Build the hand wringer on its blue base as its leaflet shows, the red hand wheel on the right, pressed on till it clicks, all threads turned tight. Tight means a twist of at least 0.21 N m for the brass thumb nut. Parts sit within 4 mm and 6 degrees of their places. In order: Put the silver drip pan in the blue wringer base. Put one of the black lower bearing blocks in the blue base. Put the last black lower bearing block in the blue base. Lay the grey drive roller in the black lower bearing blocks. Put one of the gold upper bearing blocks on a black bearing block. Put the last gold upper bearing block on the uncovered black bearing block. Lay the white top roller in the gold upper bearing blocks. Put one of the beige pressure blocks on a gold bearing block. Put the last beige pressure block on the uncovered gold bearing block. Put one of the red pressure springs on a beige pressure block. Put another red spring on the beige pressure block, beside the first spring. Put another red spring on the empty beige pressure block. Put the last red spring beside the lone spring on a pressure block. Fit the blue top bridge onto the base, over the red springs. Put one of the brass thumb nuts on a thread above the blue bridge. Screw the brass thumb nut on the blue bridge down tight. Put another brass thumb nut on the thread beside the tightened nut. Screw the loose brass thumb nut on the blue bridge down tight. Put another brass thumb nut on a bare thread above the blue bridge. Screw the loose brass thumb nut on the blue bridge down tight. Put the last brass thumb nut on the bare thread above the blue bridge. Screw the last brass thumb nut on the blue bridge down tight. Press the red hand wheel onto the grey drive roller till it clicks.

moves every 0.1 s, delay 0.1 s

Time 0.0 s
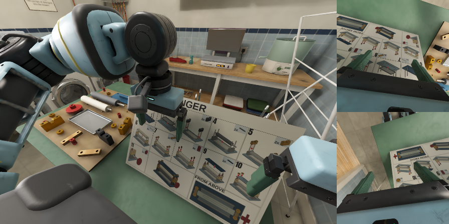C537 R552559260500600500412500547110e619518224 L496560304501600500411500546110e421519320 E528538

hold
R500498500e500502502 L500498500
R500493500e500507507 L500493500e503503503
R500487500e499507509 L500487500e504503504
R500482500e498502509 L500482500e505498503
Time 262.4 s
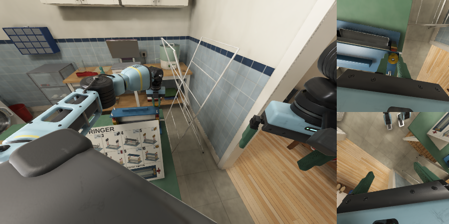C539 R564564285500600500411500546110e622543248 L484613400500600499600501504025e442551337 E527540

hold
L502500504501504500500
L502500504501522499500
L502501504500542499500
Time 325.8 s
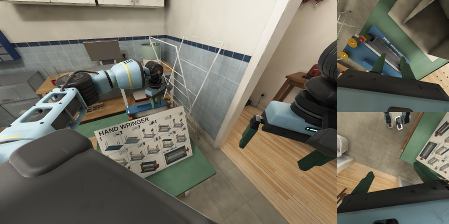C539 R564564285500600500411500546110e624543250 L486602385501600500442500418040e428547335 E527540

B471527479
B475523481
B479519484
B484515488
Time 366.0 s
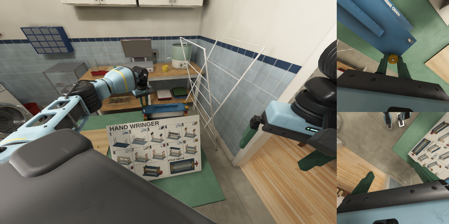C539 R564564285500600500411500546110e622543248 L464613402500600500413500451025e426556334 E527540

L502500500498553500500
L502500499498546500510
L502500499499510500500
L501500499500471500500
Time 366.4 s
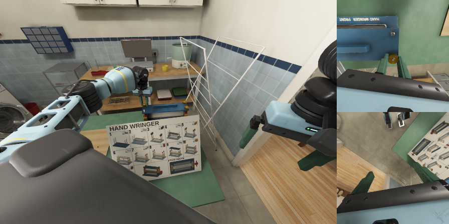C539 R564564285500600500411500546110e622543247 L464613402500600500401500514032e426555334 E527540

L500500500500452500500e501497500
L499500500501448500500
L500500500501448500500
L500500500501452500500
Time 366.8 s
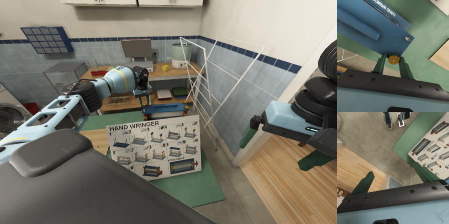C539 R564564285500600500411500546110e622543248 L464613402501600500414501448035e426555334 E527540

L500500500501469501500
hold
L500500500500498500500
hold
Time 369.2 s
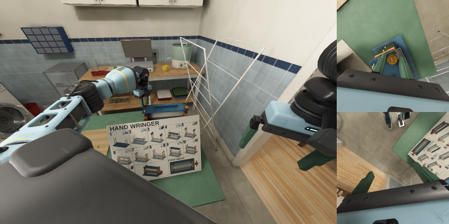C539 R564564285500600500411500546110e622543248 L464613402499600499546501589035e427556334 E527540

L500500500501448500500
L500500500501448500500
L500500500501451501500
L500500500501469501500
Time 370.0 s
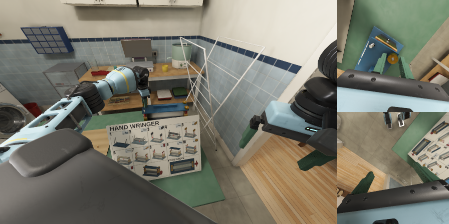C539 R564564285500600500411500546110e622543248 L464613402500600499455501589035e428557334 E527540

L500500500499544499500
L499500500499553499500
L499500501499553499500
L499500501499553500500
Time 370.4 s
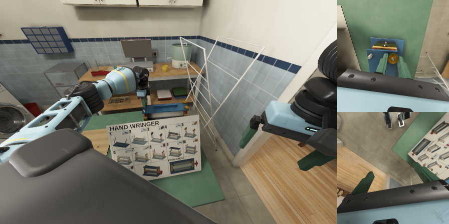C539 R564564285500600500411500546110e622543248 L464613402500600499514501599027e427557334 E527540

L499500502499553500500
L499500502499554499490
L499500503499554499500
L499500503499553500500
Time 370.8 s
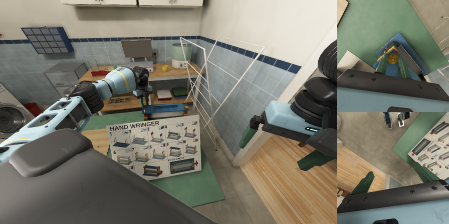C539 R564564285500600500411500546110e622543248 L464613401500600498586501552027e427556334 E527540

L500500503500553500500
L500500504500554499500
L501500504500554499500
L501500504500553499500
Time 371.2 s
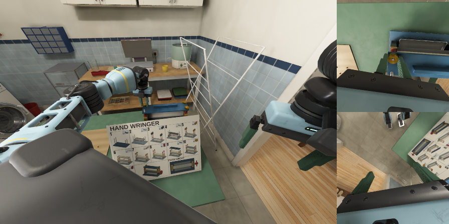C539 R564564285500600500411500546110e622543248 L464613401500600498599500485027e427556334 E527540

L502500504500553499500
L502500503499554498500
L503500503499554498500
L503500503499554498500
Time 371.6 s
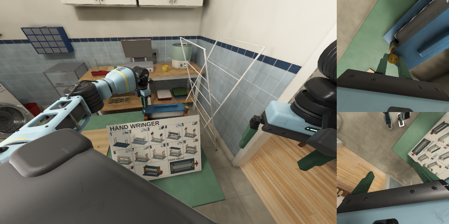C539 R564564285500600500411500546110e622543248 L464613401499600498552499415027e427556334 E527540

L503500502499552498500
L501500501500540499500
L499500501500525499500
L499500501499519499500
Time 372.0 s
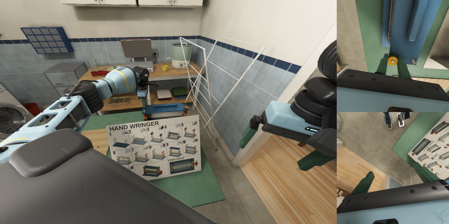C539 R564564285500600500411500546110e622543248 L464613402500600499499499400025e427556334 E527540

L500500500500497500500
hold
hold
hold
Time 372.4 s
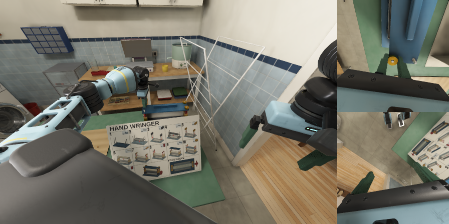C539 R564564285500600500411500546110e622543248 L465613401500600499498499400025e427556334 E527540

hold
L499500500500522500500
L499500500499541500500
L499500501499532500500
hold
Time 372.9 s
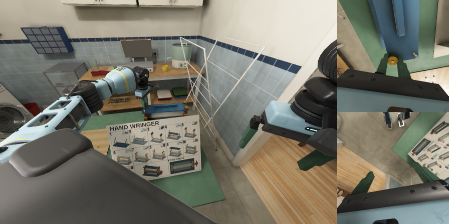C539 R564564285500600500411500546110e622543248 L464613401500600499464499407025e427556334 E527540

L500501501500504500500
hold
hold
L500501501500502500514
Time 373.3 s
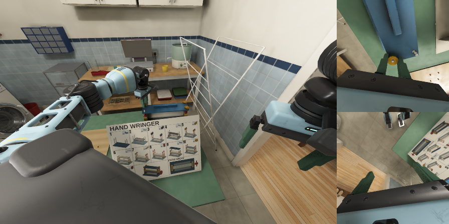C539 R564564285500600500411500546110e622543248 L464613401500600499460499408025e427556334 E527540

hold
hold
L500500500
L500499499
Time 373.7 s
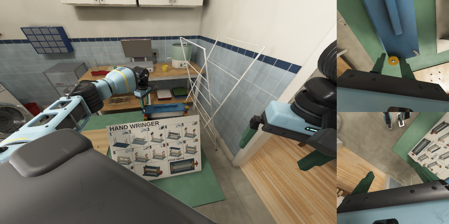C539 R564564285500600500411500546110e622543247 L464614401500600499459499409039e427556334 E527540

hold
hold
hold
L496492497500497500500
L490484491500495500500
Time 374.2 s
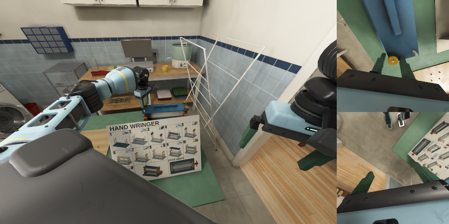C539 R564564285500600500411500546110e622543248 L464613401500600499458499409039e427556334 E527540

L478482481500493500500
L467487471500492500500
L461493466500492499500
L460498464499493499500
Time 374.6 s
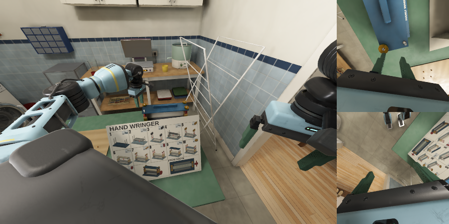C539 R564564285500600500411500546110e622543248 L456607394499600500467500406039e412553330 E527540

L460501464499494500500
L459502464499494500500
L459504464499494499500
L458506463499495499500
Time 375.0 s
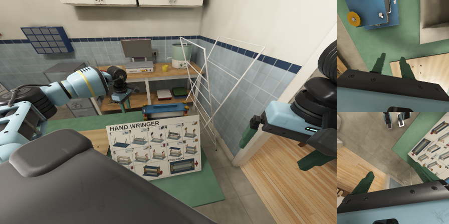C539 R564564285500600500411500546110e622543247 L438606379500600500476500403039e392553317 E527540

L459507464500496500500
L459507465500495500500
L459507466499495500500
L458508466499496500500
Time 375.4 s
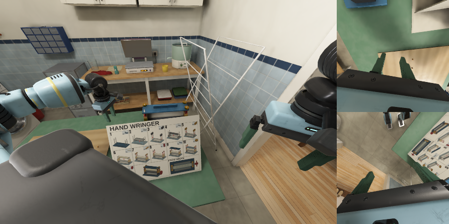C539 R564564285500600500411500546110e622543248 L421609364500600500484500401039e376550300 E527540

L458509466499496500500
L459509466500496500500e481491456
L459509466500496500500e484493456
L459510467500497499500
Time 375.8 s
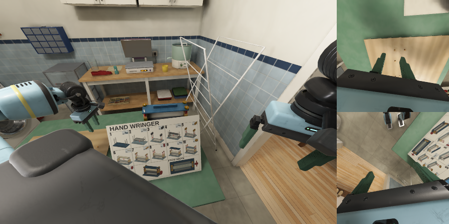C539 R564564285500600500411500546110e622544247 L400613348500600500490500400039e365544277 E527540

L458510467499497499500
L458511467499497500500
L458511468500497500500e496493463
L458511467500496500500e497495464
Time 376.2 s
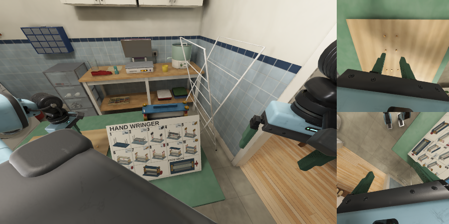C539 R564564285500600500411500546110e622544248 L382618334500600500495500400039e362540260 E527540

L458511467500496500500e499495466
L458511468500497500500e500495469
L459512468500497500500e502497473
L459511468500497500500e502499474
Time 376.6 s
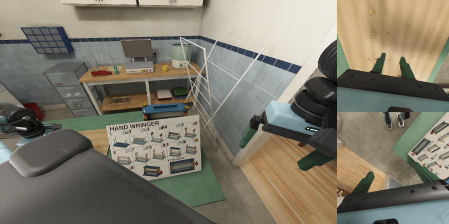C539 R564564285500600500411500546110e622544248 L366622322500600500499500400039e362539250 E527540

L459512468500497500500e502501477
L459511468500497500500e502503480
L458512467e502505483
L458512468500498501500e502507485
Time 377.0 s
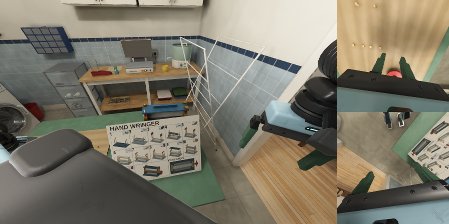C539 R564564285500600500411500546110e622543248 L348627308501600500504500400039e362539240 E527540

L458512469500497500500e502509487
L459513468500497500500e501511490
L459513468500497500500e501513493
L459513469500496501500e500516496
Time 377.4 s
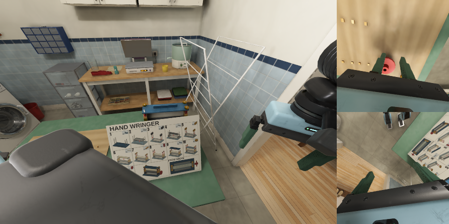C539 R564564285500600500411500546110e622543248 L330633294501600500508500400039e363543234 E527540

L459515469500496501500e500519499
L460516469500497500500e499521504
L462517471499496500500e499523509
L467517475499496501500
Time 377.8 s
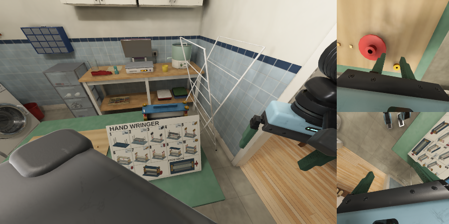C539 R564564285500600500411500546110e622543248 L312639281501600501513501401039e363551233 E527540

L477516483500496501500
L487513491500497501500
L494507497
hold
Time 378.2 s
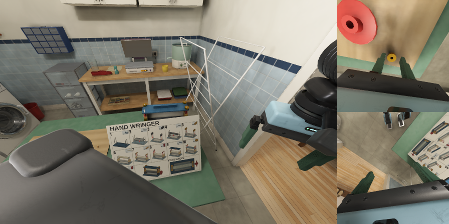C539 R564564285500600500411500546110e622543248 L302646273500600501519500402039e363560238 E527540

L500500500
hold
hold
hold
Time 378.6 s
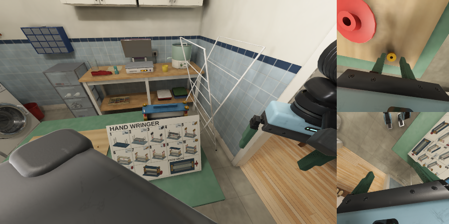C539 R564564285500600500411500546110e622543248 L301646273500600500519500402039e363560238 E527540

L499505502
L498510503501499500500
L498511502
L499509501
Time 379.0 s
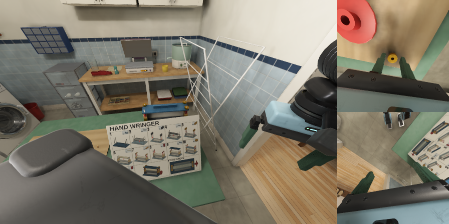C539 R564564285500600500411500546110e622543248 L300649273500600501520501402039e363562240 E527540

hold
L500501500
hold
L499500499500500500476
hold
